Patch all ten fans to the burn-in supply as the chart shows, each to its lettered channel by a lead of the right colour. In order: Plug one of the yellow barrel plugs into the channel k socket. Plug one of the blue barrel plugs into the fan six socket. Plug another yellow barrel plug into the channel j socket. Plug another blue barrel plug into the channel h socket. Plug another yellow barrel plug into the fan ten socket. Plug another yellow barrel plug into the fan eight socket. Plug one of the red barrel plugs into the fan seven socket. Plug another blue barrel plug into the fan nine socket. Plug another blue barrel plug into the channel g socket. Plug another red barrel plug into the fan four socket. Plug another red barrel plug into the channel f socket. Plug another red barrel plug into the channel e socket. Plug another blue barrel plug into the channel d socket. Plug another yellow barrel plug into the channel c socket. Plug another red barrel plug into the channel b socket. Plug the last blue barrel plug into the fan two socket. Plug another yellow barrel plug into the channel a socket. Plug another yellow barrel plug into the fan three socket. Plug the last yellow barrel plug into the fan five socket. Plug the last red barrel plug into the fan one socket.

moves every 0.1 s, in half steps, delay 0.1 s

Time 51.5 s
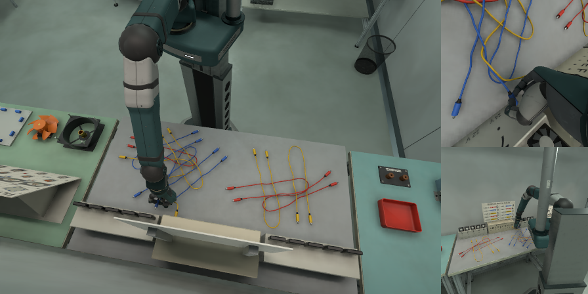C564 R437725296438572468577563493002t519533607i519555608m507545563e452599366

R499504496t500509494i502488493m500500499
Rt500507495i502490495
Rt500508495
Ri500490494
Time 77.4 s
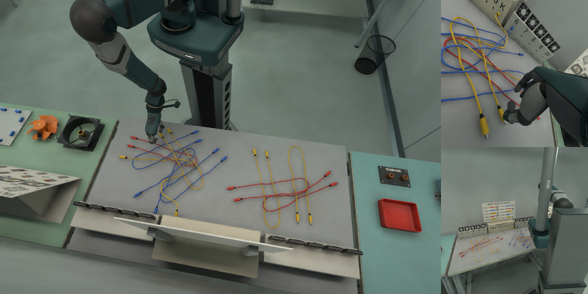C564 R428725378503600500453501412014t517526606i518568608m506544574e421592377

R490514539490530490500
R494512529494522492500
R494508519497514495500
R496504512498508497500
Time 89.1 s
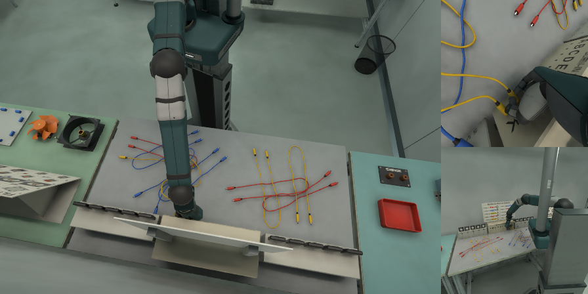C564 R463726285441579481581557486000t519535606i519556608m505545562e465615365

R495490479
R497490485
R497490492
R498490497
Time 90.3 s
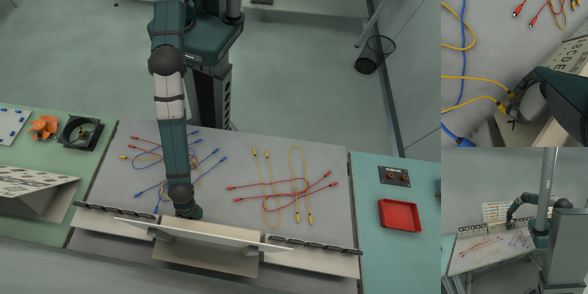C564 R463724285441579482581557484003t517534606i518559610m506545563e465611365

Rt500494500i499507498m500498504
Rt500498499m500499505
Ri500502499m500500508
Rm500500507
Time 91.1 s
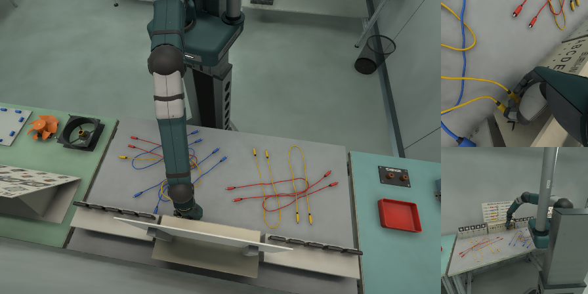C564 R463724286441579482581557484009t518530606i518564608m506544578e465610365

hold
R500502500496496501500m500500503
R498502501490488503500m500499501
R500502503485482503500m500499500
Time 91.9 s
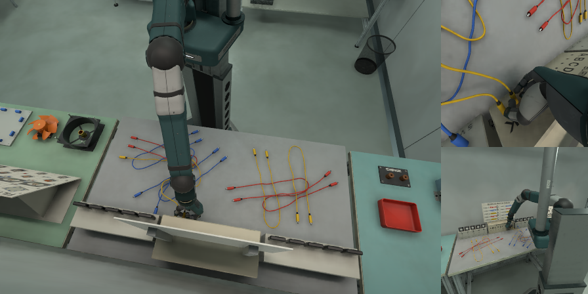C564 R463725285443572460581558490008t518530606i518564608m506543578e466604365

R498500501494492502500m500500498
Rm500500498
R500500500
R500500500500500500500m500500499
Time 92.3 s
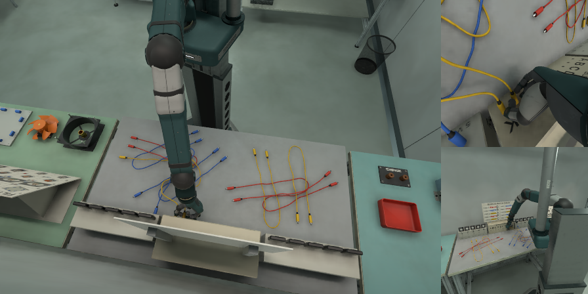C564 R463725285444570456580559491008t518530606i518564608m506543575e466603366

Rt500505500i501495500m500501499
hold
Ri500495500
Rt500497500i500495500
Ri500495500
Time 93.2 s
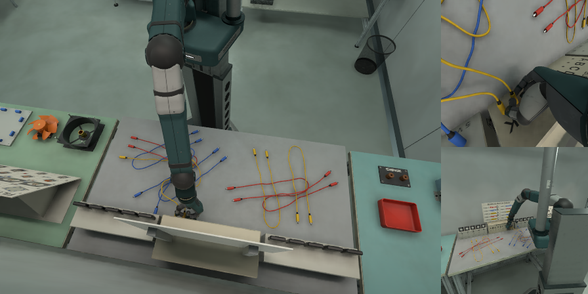C564 R463725285444570456580559491002t518534606i519556607m506544573e466603366

Rt502514493i503486492m500500497
Rt501511495i502489494m500500497
Rt500506498i501493497m500500497
Rm500500497
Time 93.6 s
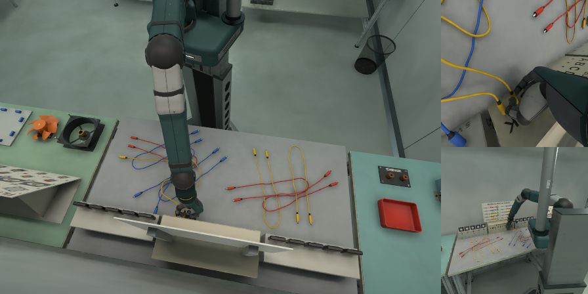C564 R463725285444570456580559491001t518534606i518556608m507544569e466603366

R499500498m500500497
R498500494500502500500m500500497
R497498490499504498500t501507497i502493496m500500497
R498498487499504498500t501508496i502491495m500500497
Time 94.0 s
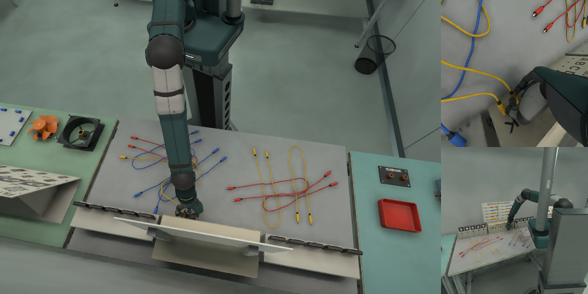C564 R463725285443570457580559490001t518534606i519556608m507544565e465604365

R498498484t500510495i502490494m500501498
R498498484499502498500t500511495i502489493
Rt500512494i502487492
R499496491500502500500t500514493i501486491
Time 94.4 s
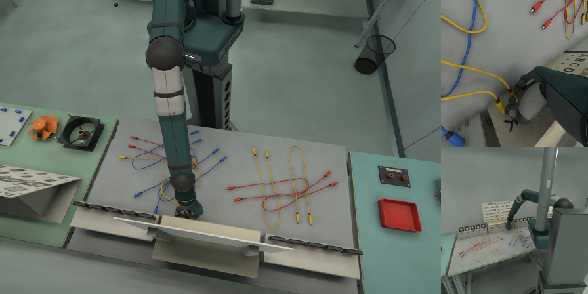C564 R463725284443570458581558488001t519535606i522556607m507545563e465605365

R500498493i500487492
hold
hold
hold
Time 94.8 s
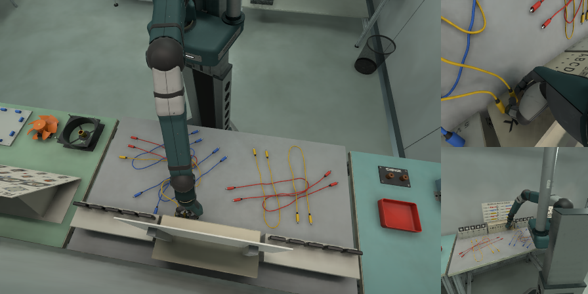C564 R463725284443571458581558489001t519535606i518556608m507545563e465605365

R498496487
R497496482498498501500
hold
hold
hold
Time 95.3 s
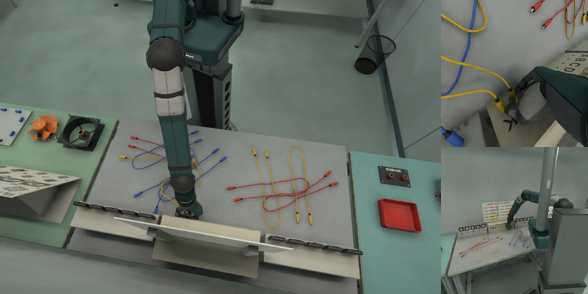C564 R463725283443571458580559490001t520535606i518556608m507545563e465606365

R499496491
R499496498
R500496503
R501496504
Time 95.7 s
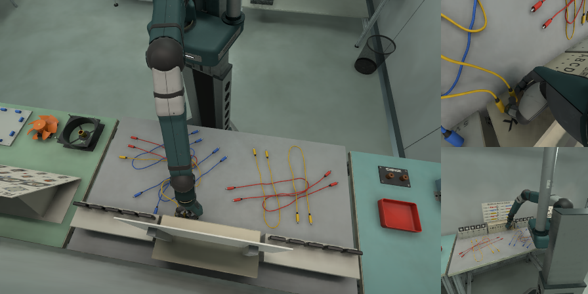C564 R463725283443570457580558489001t520535606i518556609m507545563e465605365

R501498504t499513493i503485490
R501498504t499509495i502490493
Rt500503499i501496498
Rt501499500i500501500
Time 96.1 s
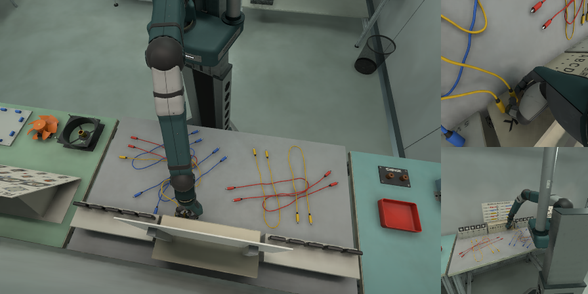C564 R463725284443570457581558489001t519535606i518557609m507545563e465604365

Rt501497501i500503500
Rt501495500i500505499
Rt500494501i499507499m500499505
Rt499497500i499505499m500499506
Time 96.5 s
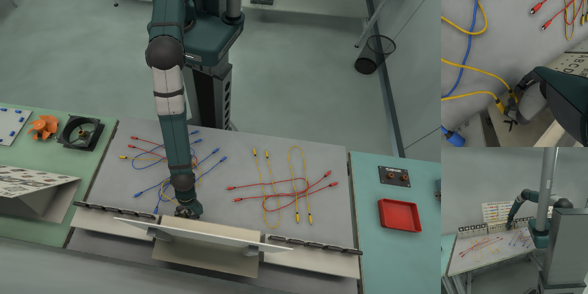C564 R463725284443570457581558489008t519530607i518562608m507545564e465604365

Rt498500500i499502500m500500506
Rm500500506
Ri500499500m500499505
hold
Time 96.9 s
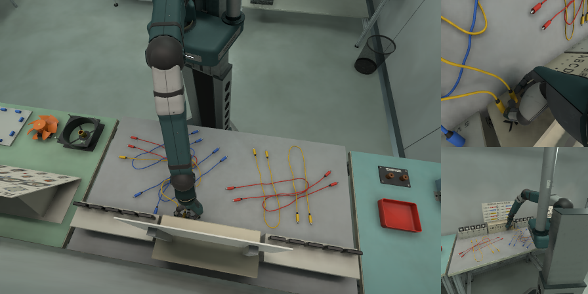C564 R463725284443570457581558489009t518530607i518564608m507544571e465604365

hold
R507490510500498500500m500500501
R514482520500496500500t500496500i500504500
R518472529500496500500
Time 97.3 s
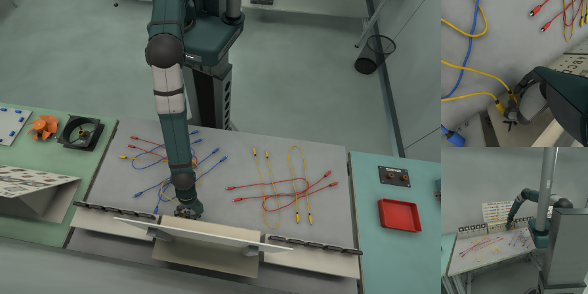C564 R464723286444570456581558490009t517529607i518564608m507543574e466601366

R515466536
R491466543495510496500t500499500
R459470549489524491500
R420484547480540485500
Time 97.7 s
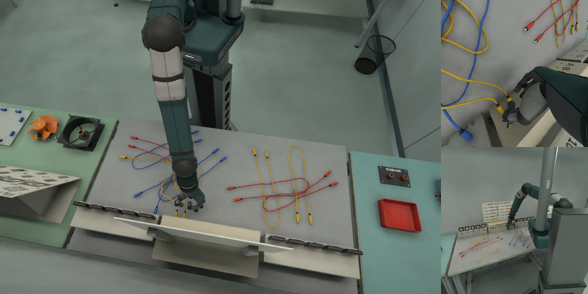C564 R464717294443570457581556485014t517526607i518568608m507543574e467592368

R395502542473554480500
R384516540471558476500
R380522538471558476500
R383526539469556478500
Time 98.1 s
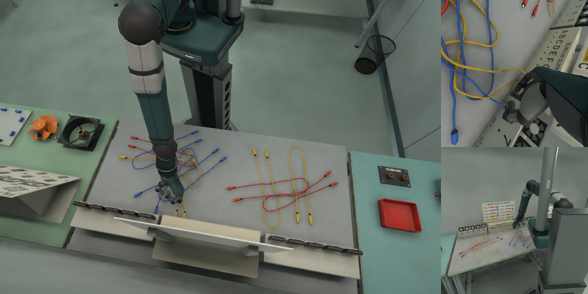C564 R442718303439572466574537444014t517526607i518568608m507543574e456586369

R390528538469552478500
R404528534473544482500
R421526527478534486500
R439520521483526490500
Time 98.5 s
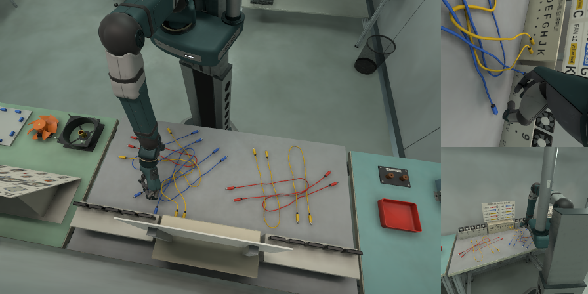C564 R419724311440575473550509414014t517526607i518568608m507543574e439594369

R456516517485520493500
R469512512489512495500
R480508507494508499500
hold
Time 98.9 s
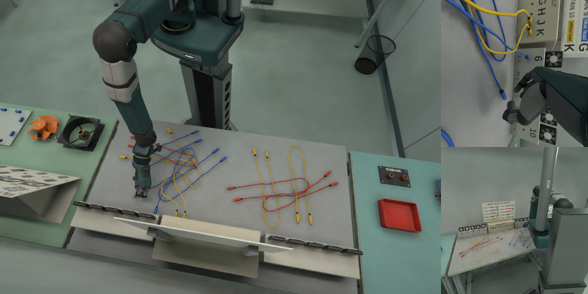C564 R412727314440576474541501409014t517526607i518568608m507543574e435597370

R496500501500500500500
R500500500500500500500
R500500500
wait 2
R499510488
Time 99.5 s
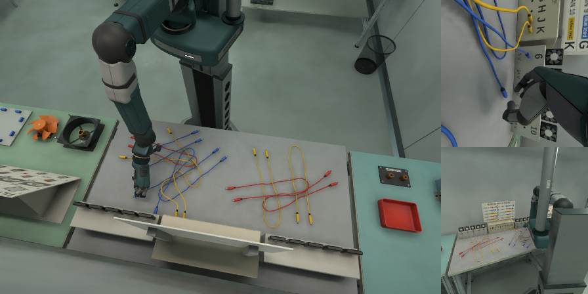C564 R412727314440576474540500408014t517526607i518568608m507543574e434598370

R498522480
R499532478
R501536484
R501528492500500500500
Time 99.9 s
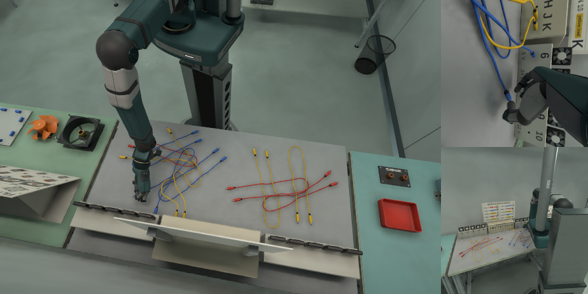C564 R411733310441576474540500409014t517526607i518568608m507543574e434605369

R500516497
R500508500
hold
hold
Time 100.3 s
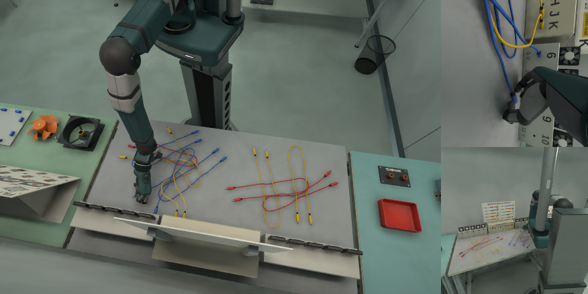C564 R411736310440576474540500409014t517526607i518568608m507543574e434607369

Rt500505500i500495500
hold
Ri500495500
Ri501495500
Ri501495500
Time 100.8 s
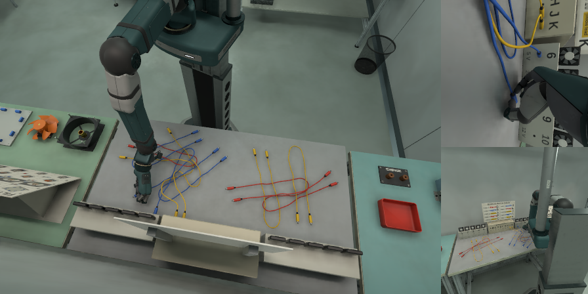C564 R411736310441576474540500409007t517531607i518563608m507543574e434607369

Rt501502500i501495500
R500502500t500503500i500495500
Rt500504500i500495500
Rt500502500i500497500
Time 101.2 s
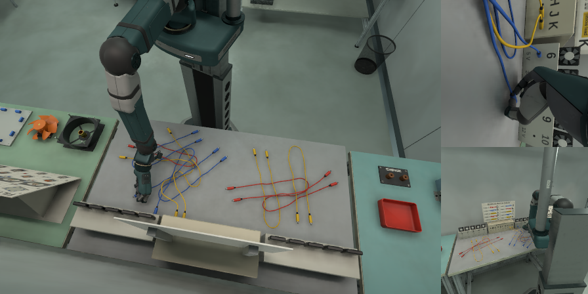C564 R411735309441576474540500409002t517533607i518557608m507543574e434607369

Rt500500499i500498499
Rt501503497i501497497m500500498
Rt501505497i501495497m500500497
Rm500500497
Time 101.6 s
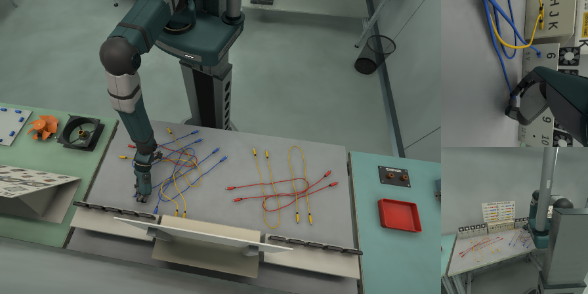C564 R411735309441576474540500409002t517533606i519557608m507543574e434607369

Ri501494498m500500497
Rm500500497
Rm500500497
Rt500505498i501494497m500500497
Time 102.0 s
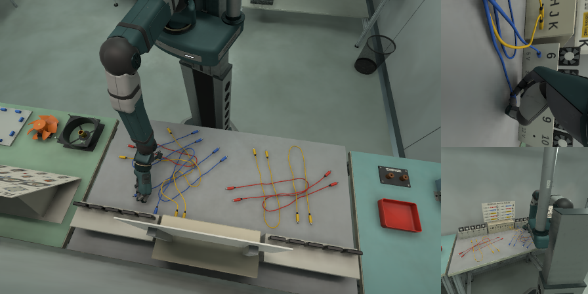C564 R411735309441576474540500409001t518534606i519557608m507543569e434607369

Rt500506497i501493496m500500497
Rt501511494i502489493m500500497
R498500501t502514492i503486491
R500486500m500501498
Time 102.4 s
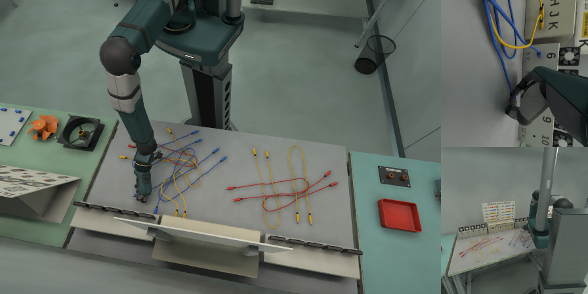C564 R411735310441576474540500409001t518534606i518557608m507543565e434607369

R504466499501498502500t501513493i503487492
R524448495506490505500t500509496i502490495m500501498
R550438491513480508500t500507497i502492496m500501498
R578440486522468511500
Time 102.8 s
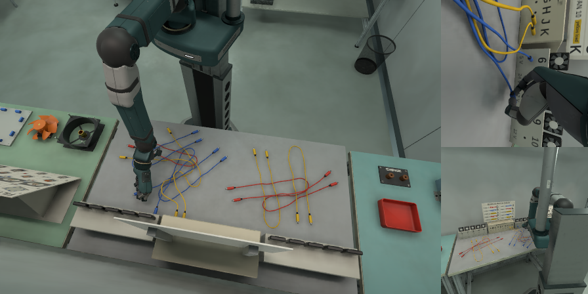C564 R417725309440575473547506412001t518534606i519556608m507545563e438596369

R599448484529460516500t500508496i501491495
R611460483530454518500t501510495i501490494
R617470481530452518500t501511494i502489493
R619478482528450519500t502513493i503487491
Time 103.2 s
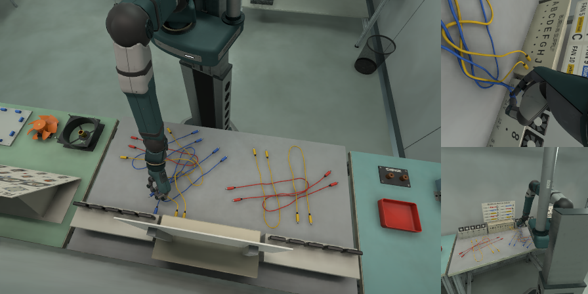C564 R439716305440573469570530436001t517534606i521556608m507545562e452585370

R621484481528448519500t502514493i501486491
R621498481528448519500t502514493i498486491
R614510478524450517500t503515492i502485490
R590528471519462513500
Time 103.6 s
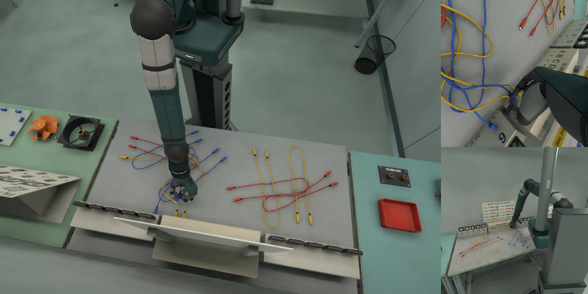C564 R464715300443572460582551475001t517534607i519556609m507545562e466585370

R559540463513474508500
R529540462508488504500
R511532468
R503520476
